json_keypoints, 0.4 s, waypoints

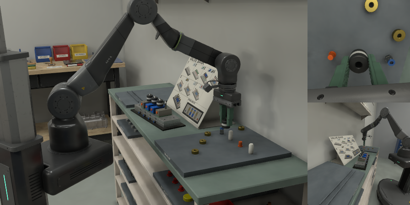R 448 -466 101, 0 0 -100, 43 90 -1, 30. Base. Camera -715 -1007 548, 76 58 -28, 60 -80 -3
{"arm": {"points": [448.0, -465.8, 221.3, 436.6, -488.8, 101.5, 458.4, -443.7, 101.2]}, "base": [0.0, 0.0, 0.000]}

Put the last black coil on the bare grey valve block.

{"arm": {"points": [467.0, -322.7, 248.0, 462.1, -331.6, 128.0, 470.7, -313.6, 127.9]}, "base": [-0.2, -0.2, 0.000]}
